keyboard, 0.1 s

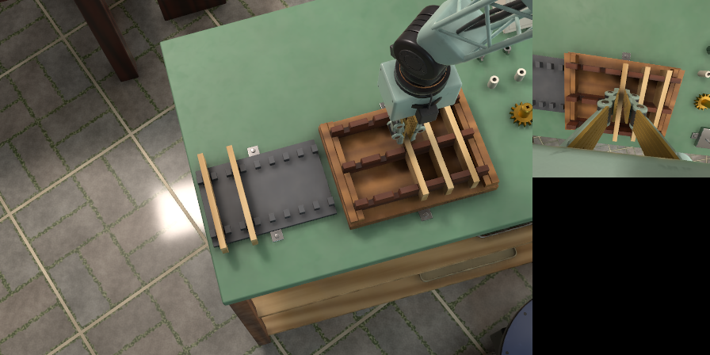R 182 1295 557, 0 100 0, 97 0 26, 11. Camera 2228, -7 94 34, 100 7 0

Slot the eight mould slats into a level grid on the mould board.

> f2 x11
